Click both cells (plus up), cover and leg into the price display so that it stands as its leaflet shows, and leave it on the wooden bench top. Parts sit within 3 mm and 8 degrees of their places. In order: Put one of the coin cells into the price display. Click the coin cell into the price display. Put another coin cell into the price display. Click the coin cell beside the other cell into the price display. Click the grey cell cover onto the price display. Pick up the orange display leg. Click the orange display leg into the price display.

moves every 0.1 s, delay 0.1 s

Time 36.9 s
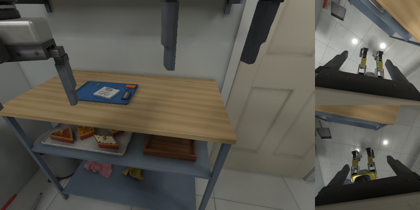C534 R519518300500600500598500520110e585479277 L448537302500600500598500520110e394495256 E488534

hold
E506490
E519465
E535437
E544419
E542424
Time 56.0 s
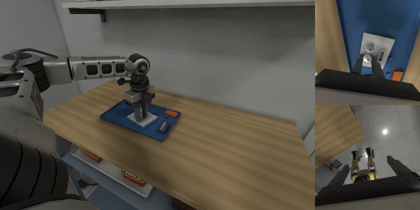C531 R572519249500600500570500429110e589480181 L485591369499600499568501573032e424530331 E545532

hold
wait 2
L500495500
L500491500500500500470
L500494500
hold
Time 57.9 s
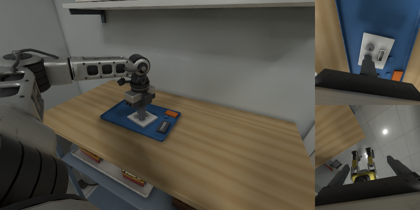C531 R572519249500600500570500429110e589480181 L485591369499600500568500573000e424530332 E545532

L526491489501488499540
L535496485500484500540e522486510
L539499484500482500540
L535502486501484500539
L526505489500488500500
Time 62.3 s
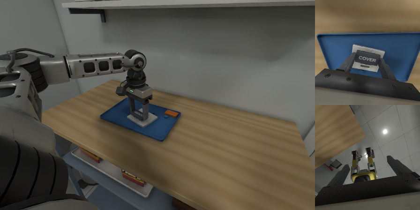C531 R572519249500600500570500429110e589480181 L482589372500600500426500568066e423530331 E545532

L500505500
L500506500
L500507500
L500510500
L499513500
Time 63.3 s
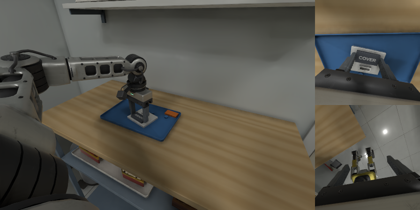C531 R572519249500600500570500429110e589480181 L482592372500600500426500568066e423531331 E545532

L500495500
L500494500
hold
hold
hold
L500502500
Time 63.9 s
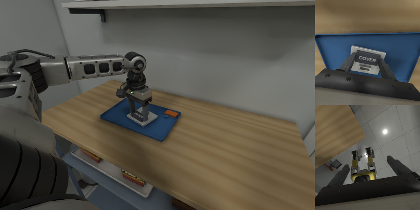C531 R572519249500600500570500429110e589480181 L482590372500600500426500568066e423531331 E545532

L500504500
L500504500
L500502500500500500510
L500500500500500500508
hold
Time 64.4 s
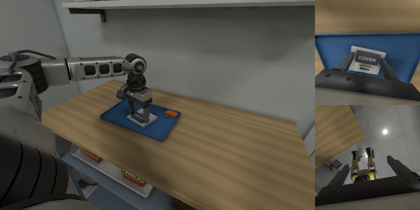C531 R572519249500600500570500429110e589480181 L482591372500600500426499568076e423531331 E545532

hold
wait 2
L500493500
L503488501501499499500
L518489506508497494500
L535493511516494488460
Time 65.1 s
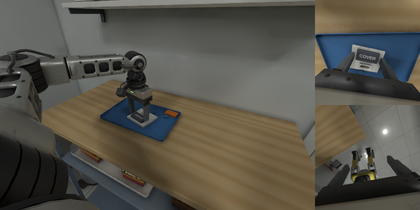C531 R572519249500600500570500429110e589480181 L483589372500600501426500567074e423531331 E545532

L546497515521492484460
L552499518524491482460
L555500518526491481467
L554501517526492482500
L548502514523493485500
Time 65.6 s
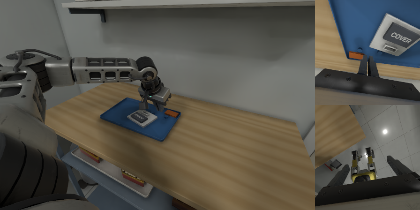C531 R572519249500600500570500429110e589480181 L507587380525588541416498555000e426530333 E545532

L539504511518494488500e526497512
L522503506511497493500e516499507
L507501502e504501502
hold
hold
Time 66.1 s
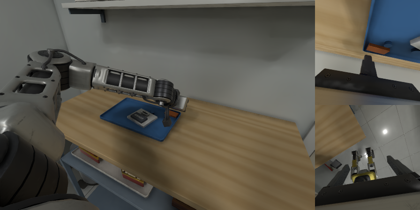C531 R572519249500600500570500429110e589480181 L524588385534568564412500547000e436530337 E545532

L500505500
L500509500
L500508500
L500504500
hold
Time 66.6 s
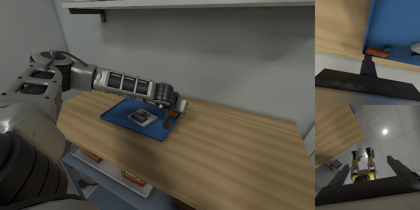C531 R572519249500600500570500429110e589480181 L524591385534568564412500547000e437531338 E545532

L500501499
L500501498
L499501497
L497501495
L496501494
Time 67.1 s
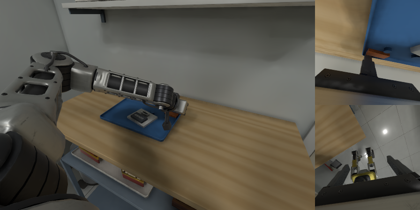C531 R572519249500600500570500429110e589480181 L524591384535568564412500548000e437532338 E545532

L497501495
hold
hold
hold
L499495500
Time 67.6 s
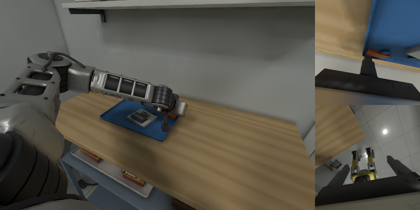C531 R572519249500600500570500429110e589480181 L523591382535568565412500548000e435532337 E545532

L499490500499501500535
L500491500495507503500
L500496500491514506500
L498498500488519509500
L497498499486522512500
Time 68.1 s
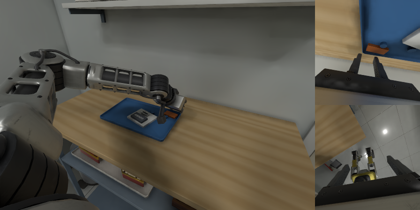C531 R572519249500600500570500429110e589480181 L522588382538576552420499560035e433530336 E545532

L499497498487524513500
L499497498488525514500e518490506
L498499497489525516500
L498499497490525517500
L498500497491524518500
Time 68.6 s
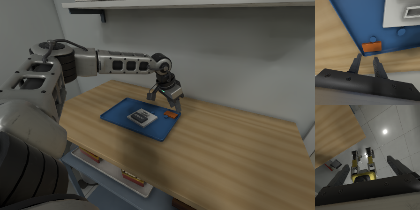C531 R572519249500600500570500429110e589480181 L521587381530594516455499589035e440526338 E545532

L498499497493524518500
L497500497496525519500
L497501498498525519500
L497501498499524519500
L497501498501524519500e531493499
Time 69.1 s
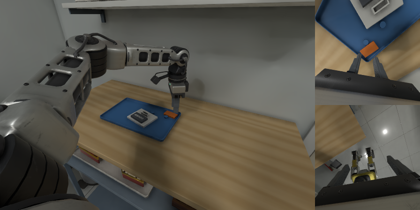C531 R572519249500600500570500429110e589480181 L519587380498600500500500600035e459523341 E545532

L497501498503524519500
L498501499505524519500
L498502499507523518500
L498503498507523517500
L499502499507519513500
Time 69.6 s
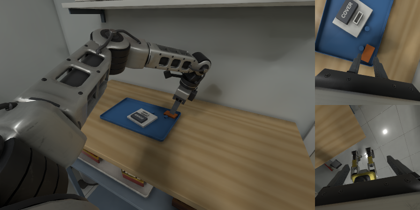C531 R572519249500600500570500429110e589480181 L518588379466593517544499590035e472520340 E545532

L499501500506513509500e502502500
L500501500503507505500
L500501500
hold
hold
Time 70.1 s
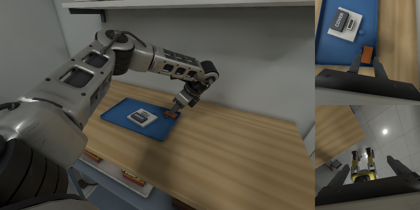C531 R572519249500600500570500429110e589480181 L518588379459586530559500580035e475520339 E545532

L500505499
L500510498
L499511499
L500509500
L500506500
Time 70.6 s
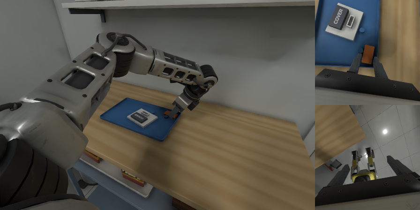C531 R572519249500600500570500429110e589480181 L518592378460586530559500581035e475521340 E545532

hold
hold
L500500500500500500482
hold
hold
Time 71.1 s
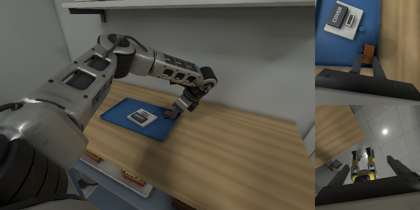C531 R572519249500600500570500429110e589480181 L518593378460586530559500581029e475522340 E545532

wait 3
L500494500
L500489500499499499500
L498488500497494494500
L495489500494489490500
L492489500492484485500
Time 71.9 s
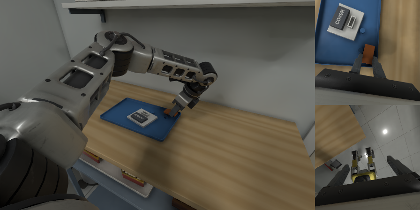C531 R572519249500600500570500429110e589480181 L517590378462589527556500583029e473521340 E545532

L490488500491481481500
L488489500492480479500
L487490500493480479500
L487491499495480479500
L486492499497479478500
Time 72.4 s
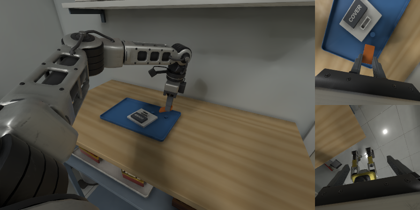C531 R572519249500600500570500429110e589480181 L512583378490599503524499597029e455522340 E545532

L485494499498479478500
L484494500500480478500
L484495500502480478500
L484496500504480478500
L484496500505480479500
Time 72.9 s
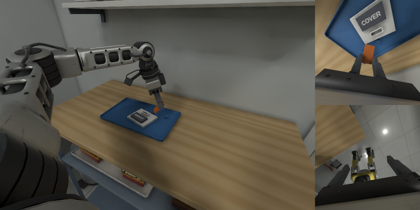C531 R572519249500600500570500429110e589480181 L503580378531595506484499599029e427529333 E545532

L484496500507480479500
L484498500509480480500
L483499499510480481500
L483500499512480482500e471523461
L484501500513480483500e477523463
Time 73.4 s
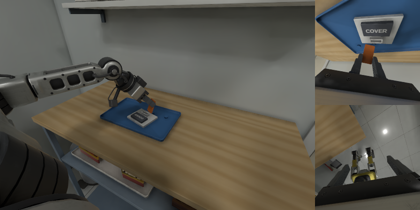C531 R572519249500600500570500429110e589480181 L494578378557574536447499585029e405541315 E545532

L487501500512483486500
L490501499509488490500
L495501500505494494500
L498501501502498498500
hold
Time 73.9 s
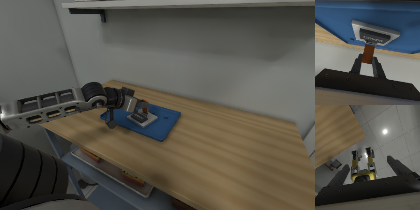C531 R572519249500600500570500429110e589480181 L488579378559550563427500568029e397550301 E545532

L500500500
hold
L500502500
L500504500
L500506500
L500505500
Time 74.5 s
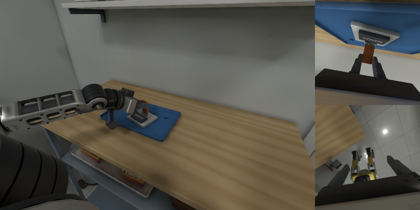C531 R572519249500600500570500429110e589480181 L488579378559550564426500568029e397550301 E545532

L500505500
L500506500
hold
hold
L500503501
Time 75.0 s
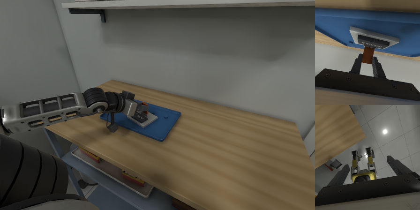C531 R572519249500600500570500429110e589480181 L488582378559550564426500568029e397551301 E545532

L501506502
L501509503
L502512503
hold
hold
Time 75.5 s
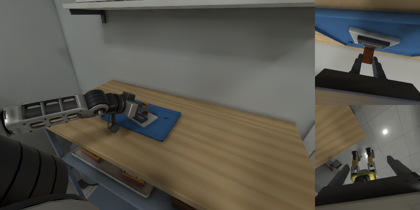C531 R572519249500600500570500429110e589480182 L488583379559548565426499568029e398551302 E545532

L500505502
L500499501
L499493500
L499488498
L499490498
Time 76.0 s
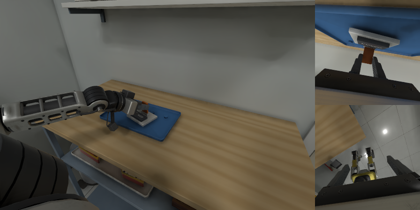C531 R572519249500600500570500429110e589480181 L488580378559550564426500568029e397550301 E545532

hold
hold
hold
L506495495494495505500
L511491489487491510500
L516491484482488513500
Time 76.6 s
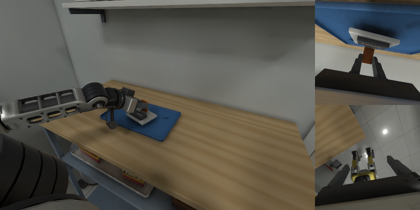C531 R572519249500600500570500429110e589480181 L489578377555554563425500566029e398549303 E545532

L518494480479486514500
L519495479478485514500
L519497479477485513500
L520499478475486512500
L520500478475486510500e545469528
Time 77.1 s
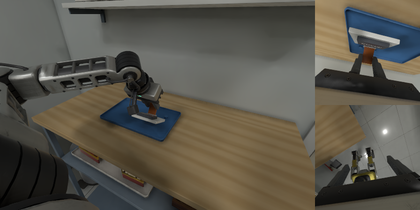C531 R572519249500600500570500429110e589480181 L498575367523586545410501544029e415535326 E545532

L519502479475485509500
L519503479475485507500
L519505479474486505500
L518506479473486504500
L518508480473486502500
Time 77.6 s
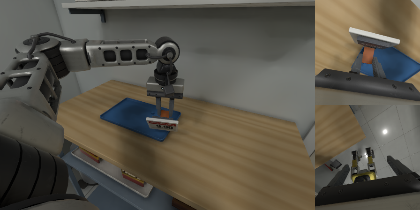C531 R572519249500600500570500429110e589480181 L508577355500600502401500517029e438523337 E545532

L518510480474486501500
L517513481474486499500
L516515483474486498500
L514518485474486496500
L511520487475486495500
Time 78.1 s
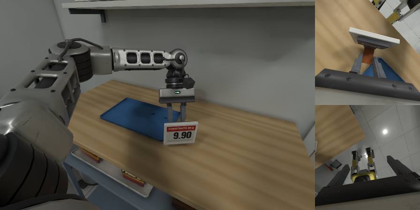C531 R572519249500600500570500429110e589480181 L518583344505588453401500490029e450527341 E545532

L507518492480488495500
L504514496487492496500
L502509498493496498500
L500506499
L500504500
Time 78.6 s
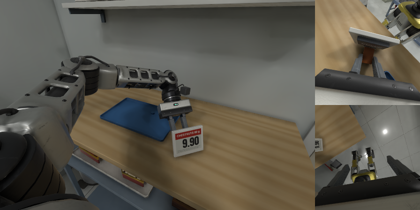C531 R572519249500600500570500429110e589480181 L522592340521568430404500471029e451536341 E545532

L500504500
hold
hold
L500501500500500500515
hold
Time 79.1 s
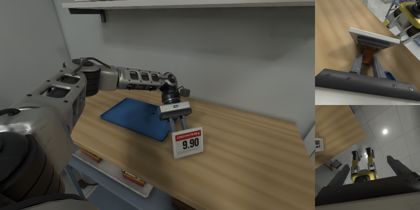C531 R572519249500600500570500429110e589480181 L522593340521568429404500471029e451536341 E545532

hold
hold
L499498501
L498488506501500500500
L496476512502500500540
L495467515505500502540e498483499
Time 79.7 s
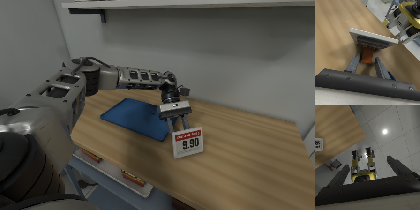C531 R572519249500600500570500429110e589480181 L521591341521568430404500471044e451536341 E545532

L495462514509500503540e496478498
L496459513511500504526
L496461512512500504500
L497468510510501503500
L498477507507500502500
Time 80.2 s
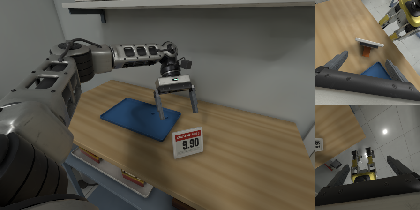C531 R572520249500600500570500429110e589480181 L519571349518580442404500471110e449525340 E545532

L499488504
L500496501501500501500
hold
hold
hold
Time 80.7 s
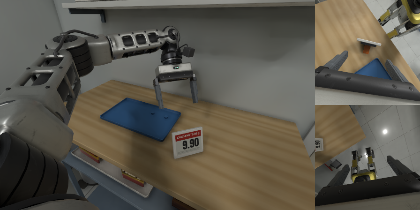C531 R572520249500600500570500429110e589480181 L518564351516584448404500471110e449522340 E545532

hold
hold
hold
hold
hold
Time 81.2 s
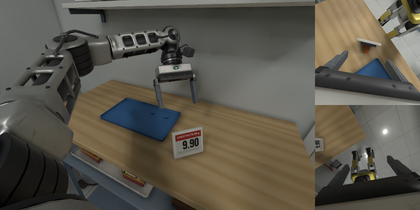C531 R572520249500600500570500429110e589480181 L518564350516584448404500471110e449522340 E545532

hold
hold
hold
hold
hold
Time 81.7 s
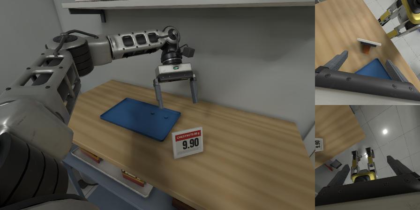C531 R572520249500600500570500429110e589480181 L518564350516584448404500471110e449522340 E545532

done
